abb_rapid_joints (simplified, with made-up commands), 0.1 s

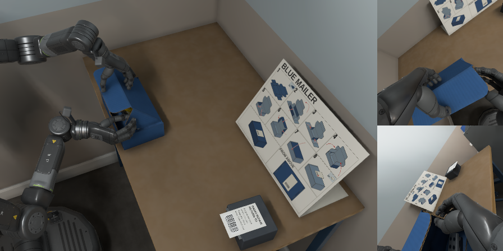R joints 20 2 -56 92 -63 -79 172, 519 -10 1001, 95 30 -3, 29 -95 -14, 5, tips 16 39 124, 21 58 125, 4 60 125, -13 61 123, -27 57 109. L joints 58 21 -44 96 40 -105 49, 514 102 1050, -23 -7 -97, -97 -3 23, 71, tips 15 -4 124, 21 -89 125, 4 -90 125, -13 -90 122, -27 -92 108. Torso joints 385. Base. Camera 384 -799 1941, 25 57 -78, 92 -40 0
T_ROB_R: MoveAbsJ [20.4,2.0,-55.7,92.5,-63.0,-78.9,172.0], v10, fine, tool0;
T_ROB_R: g_MoveTo 5.3;
T_ROB_R: Set_thumb [16.4,38.7,123.6];
T_ROB_R: Set_index [20.8,58.1,124.8];
T_ROB_R: Set_middle [4.2,59.8,125.1];
T_ROB_R: Set_ring [-12.5,61.0,122.9];
T_ROB_R: Set_little [-27.0,56.8,109.3];
T_ROB_L: MoveAbsJ [58.2,20.7,-44.1,95.6,40.0,-104.5,49.2], v10, fine, tool0;
T_ROB_L: g_MoveTo 70.9;
T_ROB_L: Set_thumb [14.8,-4.0,124.3];
T_ROB_L: Set_index [21.3,-89.4,125.2];
T_ROB_L: Set_middle [4.3,-90.5,125.0];
T_ROB_L: Set_ring [-12.9,-89.8,121.8];
T_ROB_L: Set_little [-27.5,-92.1,108.2];
Set_torso [384.6];
Set_base [0.0,0.0,0.0];

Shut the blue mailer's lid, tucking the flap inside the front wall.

T_ROB_R: MoveAbsJ [18.4,3.1,-56.1,96.3,-63.9,-80.0,170.8], v200, fine, tool0;
T_ROB_R: g_MoveTo 22.2;
T_ROB_R: Set_thumb [15.4,29.3,123.6];
T_ROB_R: Set_index [20.8,64.4,124.9];
T_ROB_R: Set_middle [4.2,66.4,125.1];
T_ROB_R: Set_ring [-12.5,67.2,121.8];
T_ROB_R: Set_little [-27.0,67.7,109.3];
T_ROB_L: MoveAbsJ [56.6,21.6,-44.7,98.4,38.2,-103.3,50.3], v150, fine, tool0;
T_ROB_L: g_MoveTo 70.2;
T_ROB_L: Set_thumb [14.7,-4.7,124.3];
T_ROB_L: Set_index [20.5,-89.3,125.2];
T_ROB_L: Set_middle [4.5,-89.1,125.2];
T_ROB_L: Set_ring [-12.8,-89.2,121.7];
T_ROB_L: Set_little [-27.4,-92.2,108.2];
